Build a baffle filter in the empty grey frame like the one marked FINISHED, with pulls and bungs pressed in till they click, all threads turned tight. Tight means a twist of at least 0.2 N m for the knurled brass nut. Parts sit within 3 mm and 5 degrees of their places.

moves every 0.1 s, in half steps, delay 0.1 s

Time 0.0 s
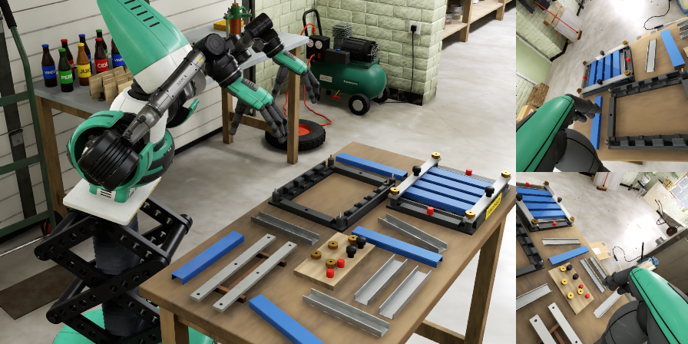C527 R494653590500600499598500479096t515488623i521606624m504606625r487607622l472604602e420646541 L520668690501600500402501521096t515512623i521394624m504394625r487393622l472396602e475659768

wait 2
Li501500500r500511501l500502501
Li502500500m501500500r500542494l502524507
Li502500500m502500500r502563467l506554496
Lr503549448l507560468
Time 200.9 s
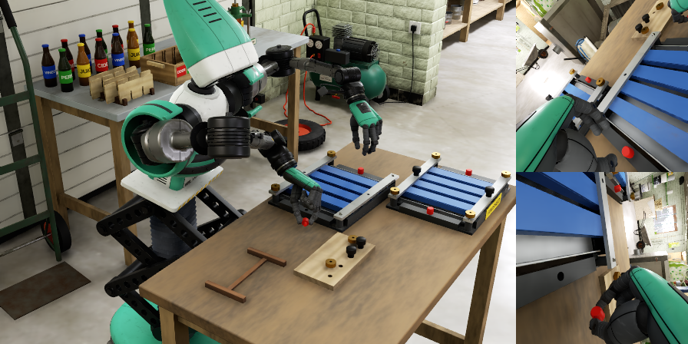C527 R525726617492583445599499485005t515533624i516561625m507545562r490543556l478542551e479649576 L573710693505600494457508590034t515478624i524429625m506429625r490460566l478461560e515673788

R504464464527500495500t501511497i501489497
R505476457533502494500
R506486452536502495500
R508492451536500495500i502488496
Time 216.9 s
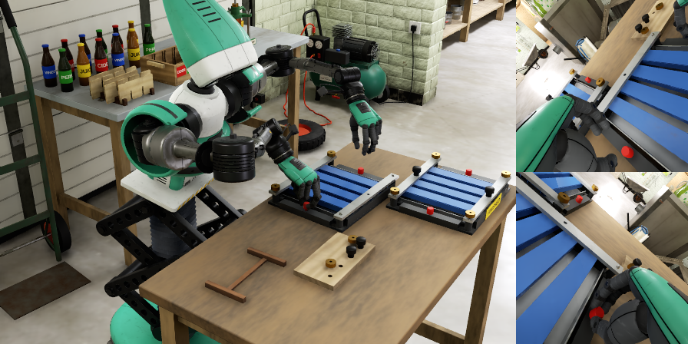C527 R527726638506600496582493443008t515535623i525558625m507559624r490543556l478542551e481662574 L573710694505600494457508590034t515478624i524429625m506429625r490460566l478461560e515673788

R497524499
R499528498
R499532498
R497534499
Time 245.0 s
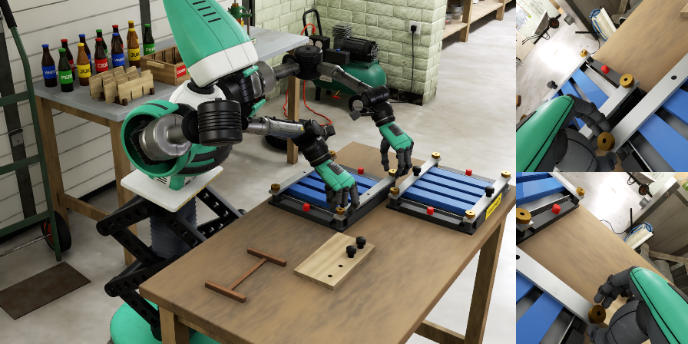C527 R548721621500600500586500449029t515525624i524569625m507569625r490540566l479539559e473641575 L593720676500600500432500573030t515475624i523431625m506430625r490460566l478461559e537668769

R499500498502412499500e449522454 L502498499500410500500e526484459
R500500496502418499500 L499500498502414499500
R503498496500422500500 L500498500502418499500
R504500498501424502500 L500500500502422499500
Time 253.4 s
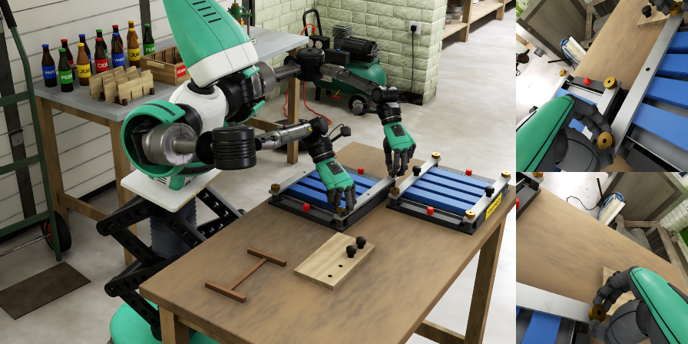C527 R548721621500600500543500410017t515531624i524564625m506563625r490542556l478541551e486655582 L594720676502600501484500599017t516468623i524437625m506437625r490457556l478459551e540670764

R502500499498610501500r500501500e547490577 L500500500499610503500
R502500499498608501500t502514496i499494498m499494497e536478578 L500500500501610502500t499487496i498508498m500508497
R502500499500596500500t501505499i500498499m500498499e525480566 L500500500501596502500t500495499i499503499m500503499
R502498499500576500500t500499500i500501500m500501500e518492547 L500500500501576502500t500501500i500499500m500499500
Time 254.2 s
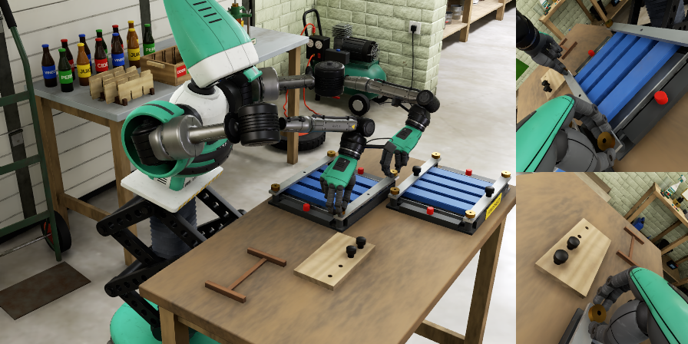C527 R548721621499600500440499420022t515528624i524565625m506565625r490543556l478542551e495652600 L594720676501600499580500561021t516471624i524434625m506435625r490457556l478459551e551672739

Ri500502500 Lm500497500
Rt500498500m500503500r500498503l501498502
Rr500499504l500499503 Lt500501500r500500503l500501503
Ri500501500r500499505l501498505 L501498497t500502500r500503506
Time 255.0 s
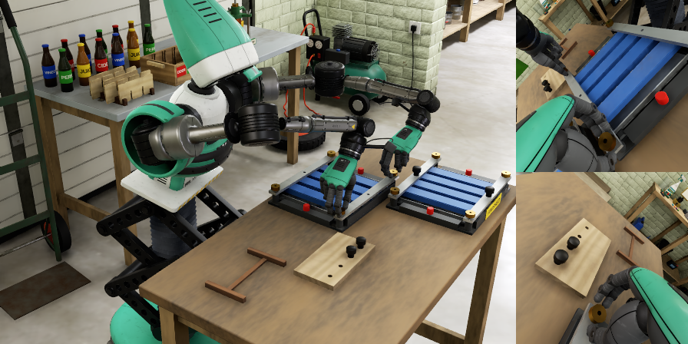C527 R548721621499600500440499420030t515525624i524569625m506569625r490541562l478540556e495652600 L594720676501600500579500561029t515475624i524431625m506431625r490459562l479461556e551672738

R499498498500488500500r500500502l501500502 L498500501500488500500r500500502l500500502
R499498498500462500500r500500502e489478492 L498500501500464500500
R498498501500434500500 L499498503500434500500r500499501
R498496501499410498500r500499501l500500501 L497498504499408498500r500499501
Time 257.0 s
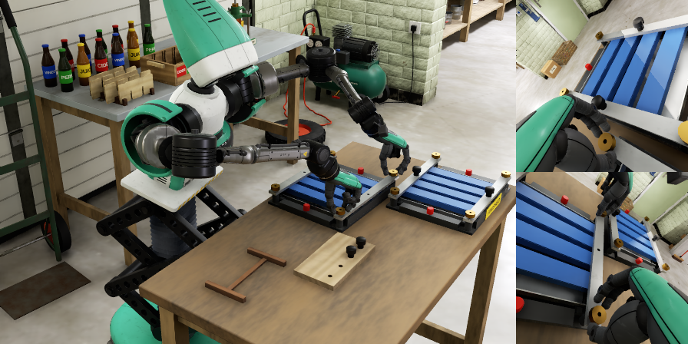C527 R548721621500600499581500559025t516527624i524568625m506567625r490540566l478540559e461656561 L594720676501600498406500467024t515473625i523433625m506434625r490460566l479461559e547664751

R499500498503428501500t499501500i500501500m500499500 L499500498503428501500t501489497i500504499m500504498r500499498l500500499e518498432
R499502503502448499500t500509497i499498499m500496498r500500499l500500499 L498502501501448502500t502482494i499508497m500509496r500500497l501500497
R499500503499498498500t502516494i499493498m499492496r500500497l501500497 L498500501501498502500t503480493i499510496m499511495r500500497
R498500501498546501500 L498498501501546502500i498509497m499511496r500500497l501499497
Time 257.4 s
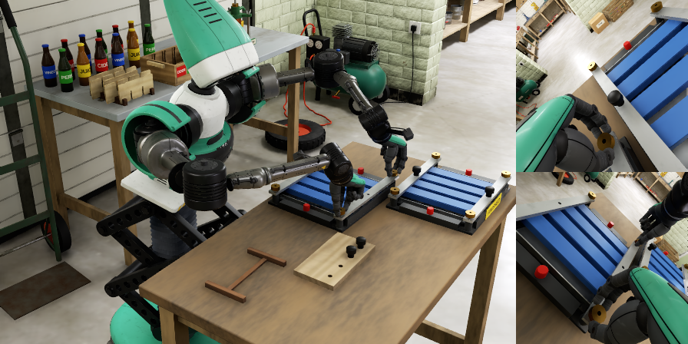C527 R548721620500600500543500590019t515530624i523565625m506564625r490540565l478540559e465670561 L594720675501600499433500425017t514468624i524437625m506436625r490460564l479461557e550664739

R498498501498570501500t501513496i499495499m500494498r500500497l501501497 L499498503500572500500r500500497e483494558
R499498503500580500500t502514496i499494499m500493498r500500497 L499498503500580500500r500500497l500500498
R499498503499582498500t502517495i499493498m500492497l500500498 L499498503500582500500r500500497l500500498
R498498501499582498500i499492497r500500497l500500498 L500500500500582500500
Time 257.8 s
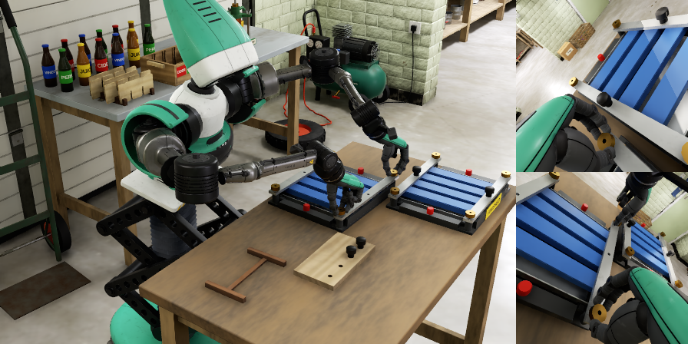C527 R548721620499600500578501563018t515531623i524565625m506564625r490540561l479540556e461664559 L593720676500600500407500462017t517468624i523437625m505437625r490460561l479460555e547664749

R501498502500584500500t503519494i499491497m500490496l500500498 L500500500500582500500t499481493i499510497m501509496r500499497l500499498
R501498502500592500500r500501497l500501498 L500500500500590500500e465510563
R501498502499600498500 L501500502498600501500
R501498502497600499500 L499500503498600501500i498508498r499499499l500499499
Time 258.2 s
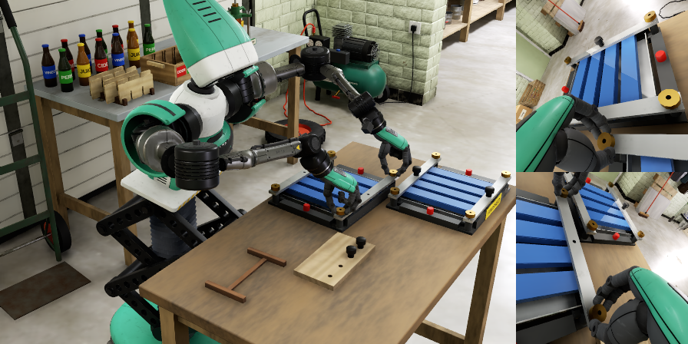C527 R548721621499600500600501504017t515532624i524564624m506563625r490541558l479541553e463658561 L593720676500600500403500525017t516469624i524437625m506437625r490459557l479459552e541666763

R501498502498596501500r499501499l500501498 L501500502498594501500
R503498501498592501500 L500500500500590500500
R502498499497590499500e565492559 L500500500499588498500t501481494i499509497r500498499e505504493
R502498499497590499500i498491498r500501499 L502500499500590500500
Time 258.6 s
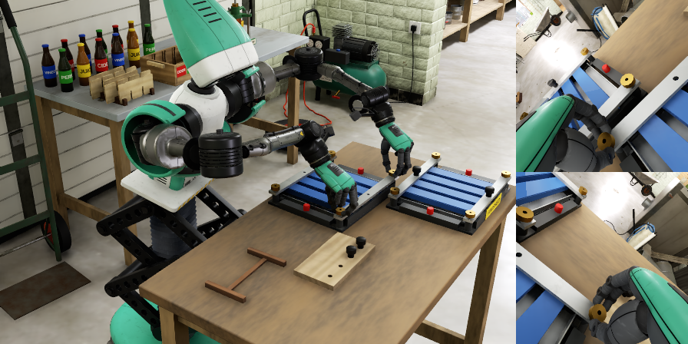C527 R548721621500600500572501431017t515531624i524564624m506563625r490542557l478542551e479656574 L594720676500600500450500586017t515468624i523437625m506436625r490458556l478458551e537669768

R502498499498598501500e557498565 L502500499500596500500
R502500499500606500500e555492575 L500500500500606500500e537522442
R502500499498610501500e547486577 L500500500500612500500
R499500498498610501500t502518494m500492497e539478579 L499500498501612502500t499484495i498507498m499508497
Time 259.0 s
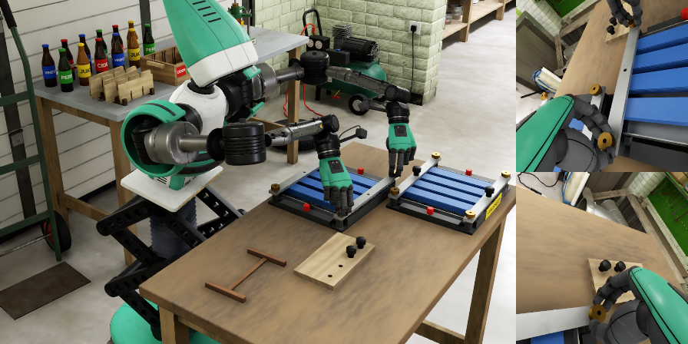C527 R548721621500600500516500401017t515531624i524564625m506563624r490543556l478542551e488656585 L594720676501600500511500599017t516468624i524437625m506436625r490457556l478458551e542671761

R501498497498598501500t501508498i499496499m500496499e526478567 L499500498501598502500t500493498i499503499m500504499
R501498497500578500500t500499500i500501500m500501500e521488552 L499500498501580502500t500501500i501500500m501500500
R499498498500548500500 L499500498502552499500t500501500i500499500m501499500
R499498498500520500500t501499500i500502500m500501500 L497500499t499501500i500499500m500498500
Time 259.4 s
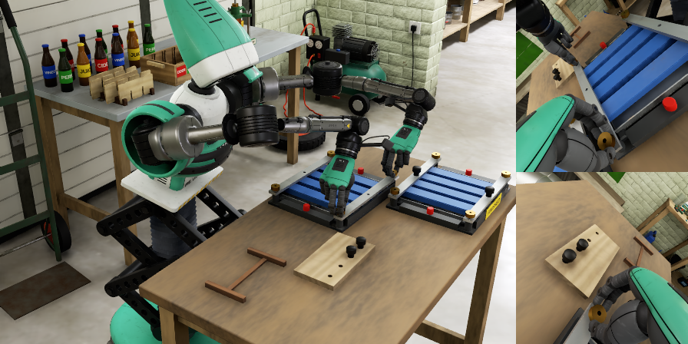C527 R548721621500600500444499417021t515529624i524565625m506564625r490543556l478542551e495652600 L594720676501600498577501564019t517470624i525436625m507436625r490457556l478458551e551673739

R500500500t501499500i500503500m500502500 L497500499503504501500t499501500i500498500m500498500
Rt501498500i500504500m500504500 Lt499503500i500496500m500496500
Ri500502500 Li500498500m500498500
Rt500498500r500500501l500500501 Li500499500
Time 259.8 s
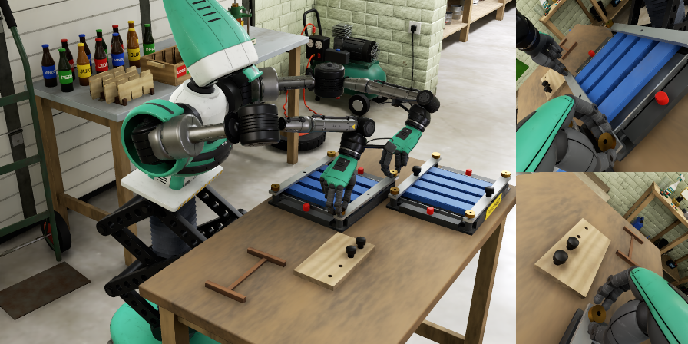C527 R548721621499600499440499420026t515527624i524568625m506567625r490543556l478542551e495652600 L594720676500600499579500561025t516473624i525433625m507432625r490457556l478458551e551673738

R498500501500498500500m500501500r500500503l500498504 Lt500502500i500499500m500499500r500501502l500501503
R498500501500482500500i500501500m500501500r500499503l500499503 L499498503500482500500i499499500r500502506
R500498500500458500500t500499500r500498507l500499504 L499500503500458500500i499499500r500501504l501503504
R498498501500428500500t500499500l500500503 L499500503502430499500t499501500r500503504l501502503
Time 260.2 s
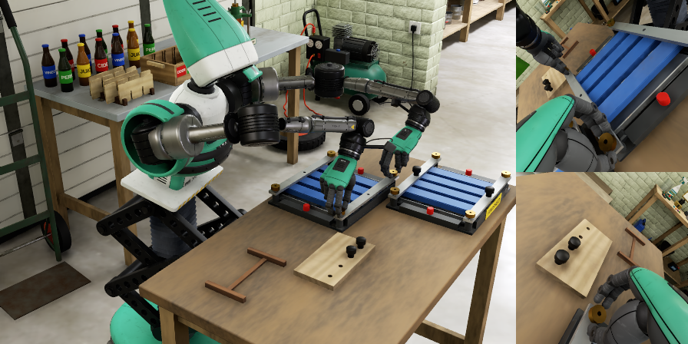C527 R548721620499600500444499417028t515526624i524569625m506568625r490542559l478541554e495652600 L594720676500600500576500565028t516475624i524432625m507431625r490458559l478459554e550673740

R498498501500404500500r500500504l500500503 L499498503501404497500r500502504l501501503
R497498499500392500500r500500502e456456455 L496496502499392498500e455490600
R497498499499390498500r500500502l501500502 L496498500497390499500r500500502l500500502
R497498499500396500500 L497498499497396499500r500500502
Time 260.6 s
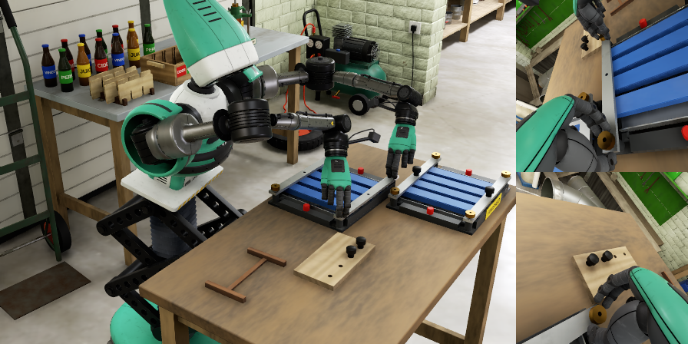C527 R548721620499600500507500400029t515525624i524569625m506569625r490541564l478541557e489645592 L594720676501600501521499598029t515475624i524431625m507431625r490461564l479461557e544673758

R497500499500406500500e447486442 L499498498497404499500l500500502
R499500498500412500500l500499501 L499498498497410499500r500499501
R498500501500412500500 L497498499499410498500e490488512
R499498498502412499500 L497498499500410500500
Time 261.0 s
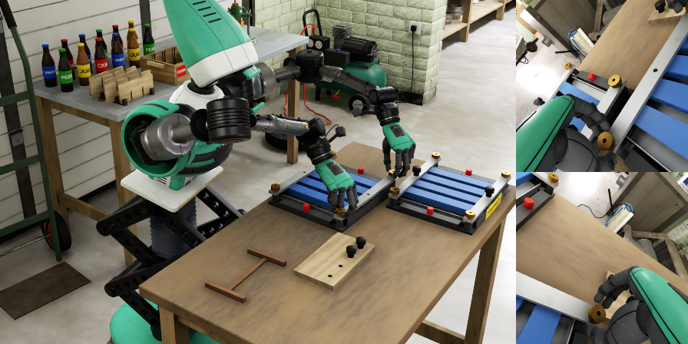C527 R548721621500600499572500431029t515525624i524569625m506569625r490541566l478540559e477642579 L594720676501600500451500587029t515475624i524431625m507431625r490460566l478461560e537671768

R498498496502410499500l501499501e440516446 L499498498500408500500
R499500498501404502500 L501500497500402500500
R501500497501406502500 L502500499499404498500e532486449
R501500497502418499500 L502500499502414499500
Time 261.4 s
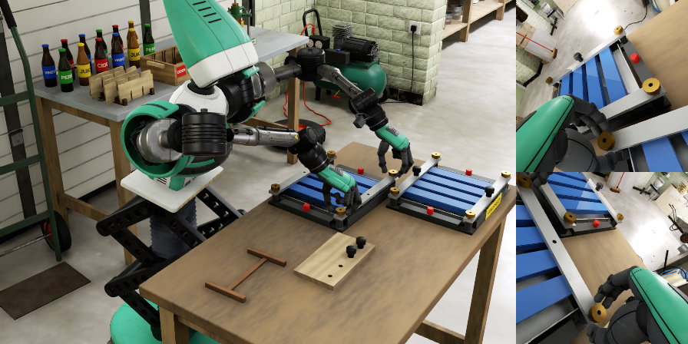C527 R547721621499600499600500494029t515525624i524569625m506569625r490541566l479539560e465645567 L593720676500600499407500536029t515475624i524431625m507431625r490460566l479461560e539669765

R501500497502426499500 L500498500503422501500
R504500498502426499500t500504500i500496500m500496500 L500500500503424501500t500495500i500504500m500505500e530490437
R503500501502424499500e505578479 L500500500502424499500
R500500500501424502500t500504500i500496500m500496500e514598484 L500500500501422502500t500495500i500504500m500505500
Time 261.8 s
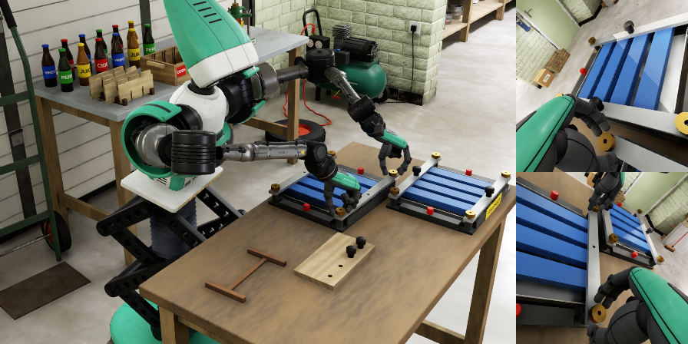C527 R548721621500600499586500551028t515526624i524568625m506568625r490540566l479539560e460653562 L594720676501600499403501476027t515474624i524432625m507432625r490460566l479461560e546666753

R499502498501428502500t500499500i500501500m500501500 L499500498501426502500t500498500i499500500m499500500
R500502500502434499500t500505499i500499500m500499500r500500499l500500499 L500504500501434502500t501491497i499502499m499503498r500500498l500499498
R501500502502468499500t501513497i499495499m500495498r500500497l500500497 L498502501501470502500t502484495i499506498m499507497r500500497l501500497
R500500500500518500500t502521493i499490497m499490496l501500497 L498500501503520501500t502481493i499509497m500509496r500500497l501499497
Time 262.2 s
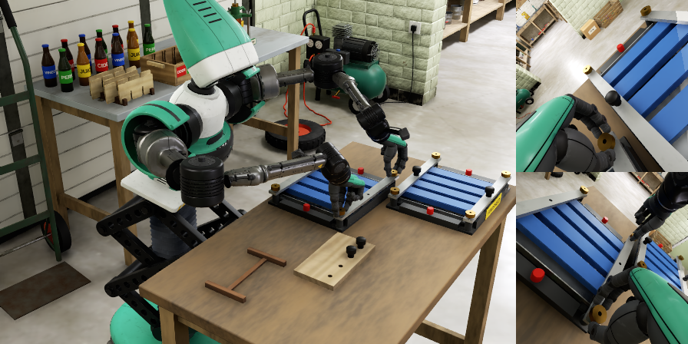C527 R548721621500600500548500588023t515528624i524566625m506566625r490540566l479539560e465669561 L594720676501600499429500429020t515470624i523435625m506435625r490460565l478461559e550666740

R498498501497556499500r500500497 L499498503500556500500r500500497l501499497e487492545
R498498501497574499500i499491497m500491497r500500497l501501497 L499498503500574500500i499509498m500509497r500500497
R499498503500580500500t502518494m500491497 L499498503500582500500r500500497l500500498
R501498502500582500500r500500497l500500498 L501498502500584500500r500500497l500500498
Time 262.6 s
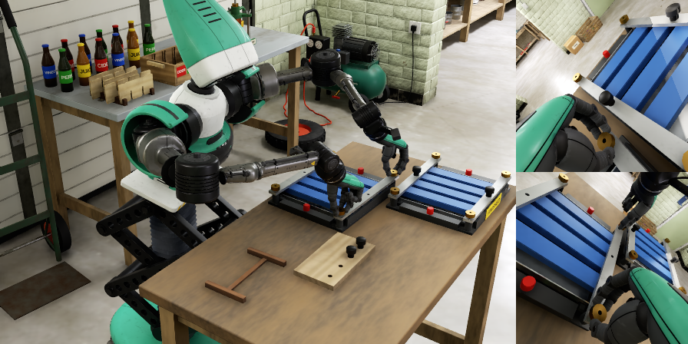C527 R548721620500600499573501568017t515532623i524564625m506564624r490540562l479539556e461664559 L593721676500600500411500455017t516468623i523436625m506436624r490460561l479460555e548666747

R501498502500582500500r500500497l500500498e506476508 L501498502500582500500e468508569
R501498502500586500500 L498498501500586500500t500482494r500499497l500499498
R500500500500596500500 L500500500498596501500
R501500502500602500500r500501498l500501498e556478538 L501500502498602501500
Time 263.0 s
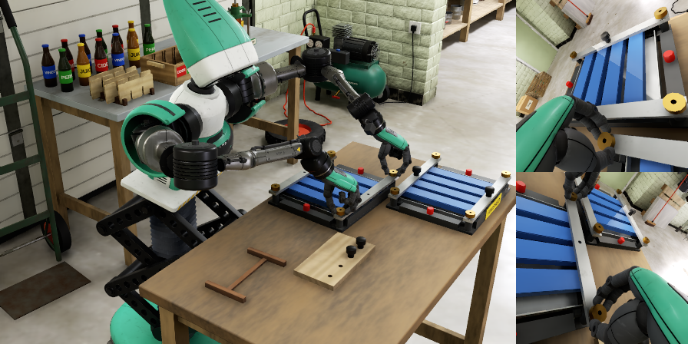C527 R548721621500600500599500513017t515531624i524564625m506563624r490540559l479540553e462658561 L593720676501600501401501516017t516468623i524436625m506437625r490459558l479460553e542668761

R501498502500600500500 L501498502498598501500r499499499l500499499
R500498500498594501500 L501498502498592501500
R502498499498590501500r499501499l500501499e566492558 L500500500498590501500e500502500
R502498499498590501500 L500500500500588500500r500499499
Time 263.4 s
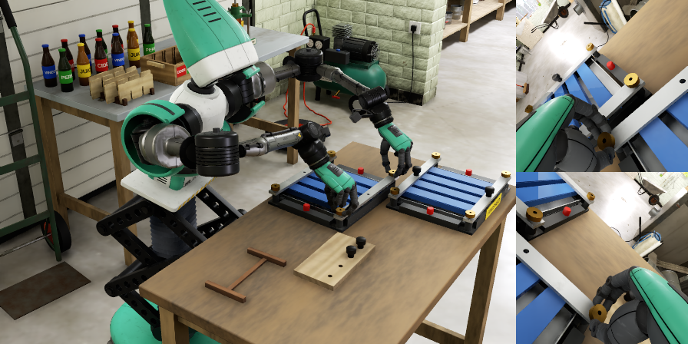C527 R548721621501600500583500444017t515531624i524564625m506563624r490541557l479541551e474655570 L594720676500600500437500578017t515468623i524436625m506437625r490458556l478458551e537670769

R500498500501594502500e559504562 L500498500500590500500
R500500500501602502500t503519494m500492497r500502499e554494569 L500500500500600500500
R502500499499608503500e554496578 L500500500500608500500
R500498500499612503500e544492576 L500500500498612501500
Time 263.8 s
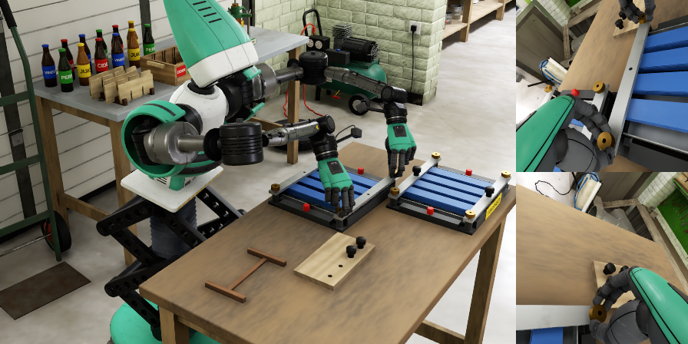C527 R548721621501600500527500404017t515531624i524563624m506563624r490542556l478541551e487655583 L594720676501600501501499600017t515468623i524436625m506437625r490458556l478458551e541671762

R499500498501608502500t502514496i499494499m500494498e533484571 L502500499500608500500t500488497i499506498m500506498
R499500498501588502500t501504499i500498500m500498500r500499500e524480562 L499498498500588500500t500496499i500502499m500502499
R499498498501564502500t500499500i500501500m500501500 L499498498502564499500t500501500i500499500m500499500
R500498500501534502500t501499500i500502500m500501500 L500500500502534499500i500498500m500498500
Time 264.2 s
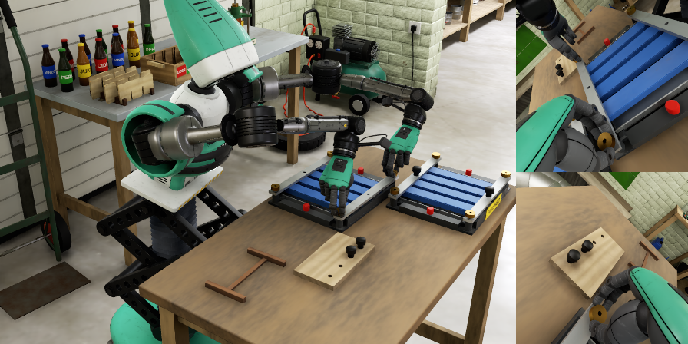C527 R548721621500600499454499411018t514530624i524563625m506563625r490543556l478541551e494651598 L594721676501600499570500572018t515469624i524436625m505436625r490457556l478458551e550673744

R498500501501512502500t501499500i500503500m500502500 Lt500501499i500498500m500498500
Rt501499500i500503500m500502500 L498498501t500501500i500497500m500497500
Rt501498500m500503500 Lt500502500i500497500m500497500
Ri500500499 Lt500502500i500498500m500498500
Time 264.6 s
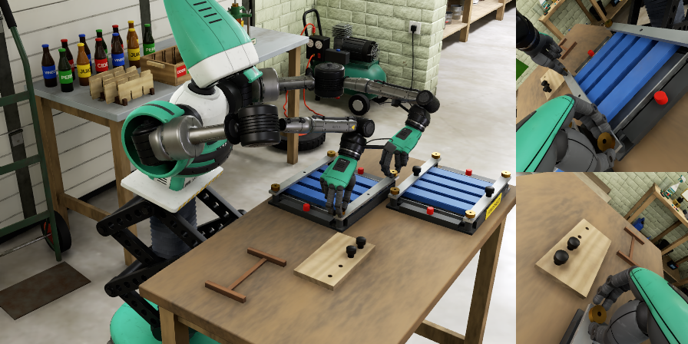C527 R548721620499600499440499420024t515527624i524567625m506566625r490542556l478541551e495653600 L594720676501600499580500561024t516472624i524433625m505433625r490457556l478458551e551673739

R500500500502492499500i500499500 L500500500500492500500
R500498500502474499500t500499500i500501501m500501500r500500503l500500503 L500500500500474500500t500502500r500502503l500500502
R498496501500448500500t500499500i500502501m500501500r500499504l500499503e486476487 L500500500500448500500i500499500m501499500r500502506l501502505e485496553
R498498501500418500500t500499500m500501500r500498507l501498506 L499498503500418500500t500502501r500501505l500501503
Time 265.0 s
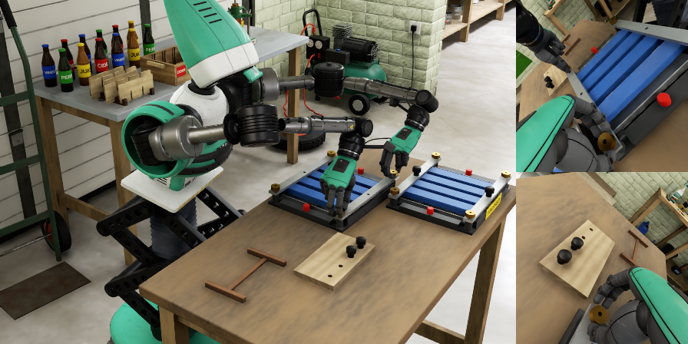C527 R548721620500600500448500415027t515526624i524567625m506568625r490542557l478541551e494652599 L594721676501600500574500567027t515473624i524432625m505432625r490458557l478458552e550673741

R498498501500398500500t500499500i499501500l500499503e463460460 L499496503500396500500l501502505
R498498501500390500500m500501500r500500504l500500502 L498498501500388500500r500500502
R498498501500394500500i500501500r500500502l500500502 L497498499499392498500r500500502
R497500499500402500500r500500502e448484439 L496500497499400498500r500500502l500500502
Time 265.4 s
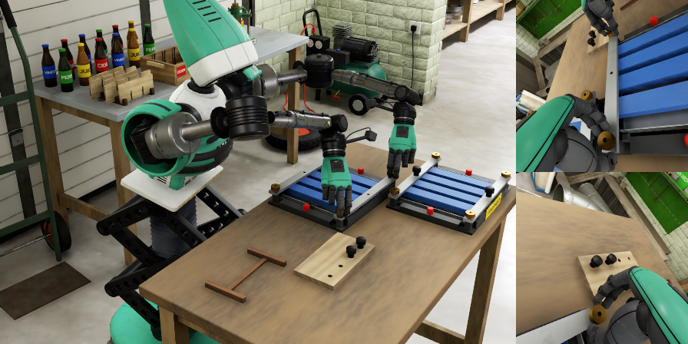C527 R548721621500600500516500401029t515525624i524568625m506569625r490540563l478540556e487644591 L594720676500600501513499599030t515475624i524431625m506431625r490459562l479461558e543672759

R499500498502408499500r500500502 L499498498497408499500r500500502e473486539
R499500498502412499500l501500501 L499498498497412499500r500500502
R499496498499414498500l501500501e443504444 L497496499499412498500r500500502
R499498498499412498500 L497500499500408500500
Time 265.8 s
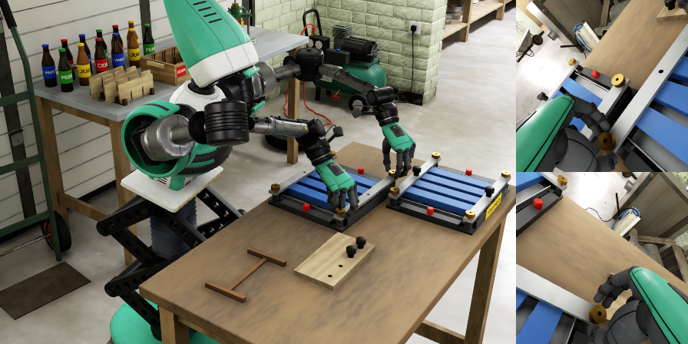C527 R548721621499600500577501436030t515525624i524569625m506569625r490540566l478540558e476643577 L594720676500600500445500584030t515476624i524431625m506431625r490459565l478461559e537669768

R499500498500406500500l500499501e440518446 L499500498500402500500
R498502496503404501500 L501500497502402499500
R500500496503412501500 L502498499501410497500
R501500497502422499500e476526476 L500498500502420499500e531484443
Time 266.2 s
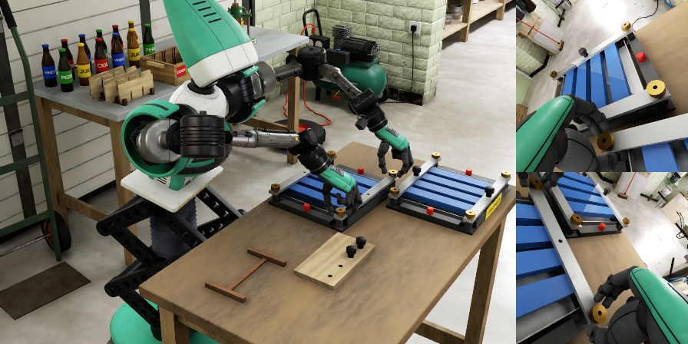C527 R548721621499600499600501501030t515525624i524569625m506569625r490541566l479539559e464646566 L593720676500600500404500528030t515476625i524431625m506431625r490459566l479461560e540667764

R502498499502426499500t500503500i500497500m500497500 L500500500500424500500t500496500i500502501m500503501
R502498499502426499500t500504500i500495500m500496500e497566477 L500500500501424502500t500495500i500504501m500504501
R503500501502426499500t500504500i500495500m500496500e506596477 L500502500503424501500t500495500i500505500m500505500
R501502497500428500500t500501500i500498500m500498500e520592492 L499500498503426501500i500502499m500502499
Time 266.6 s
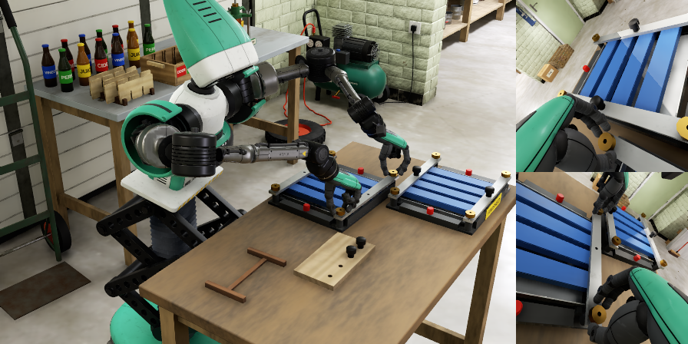C527 R548721621500600500579500561023t515528624i524566625m506566625r490541566l479539560e461661560 L594720676501600499407500464024t515472625i524434626m506434626r490459566l479461560e548665748

R499502498500436500500t500505498i499498499m500498499r500500499 L499502498501436502500t501492498i499503499m500503499r500500499l500500499
R500500500502456499500t501513496i499495498m500495498r500500497l501501498 L500500500501458502500t501485495i499506498m499507497r500500497l501500497
R499500503500498500500t502519494i498491497m500492497 L499500503503500501500t502480493i499509497m499510496
R499500503498538501500t501518495r500500497l501500497 L499500503500538500500r500500497l501499497
